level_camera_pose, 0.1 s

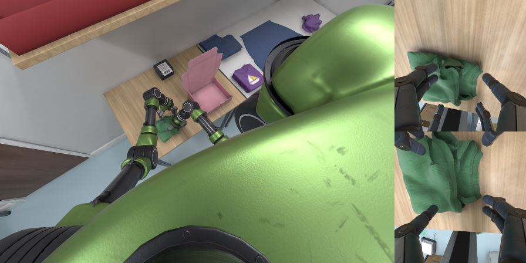R -140 847 308, -22 98 -1, 81 19 56, 83, tips 0 -51 145, 12 50 147, -12 49 147. L -202 847 396, -9 98 -19, 85 18 49, 83, tips 0 51 145, 12 -50 147, -12 -49 147. Base. Camera 1700, 0 95 31, 100 0 0
R465712327478598499581519556083t500500500i500500500m500500500 L449712349491598481585518549083t500500500i500500500m500500500 B500500500

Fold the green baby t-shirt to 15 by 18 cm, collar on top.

R465715327477597499580519556084 L449715349491598481585518549084
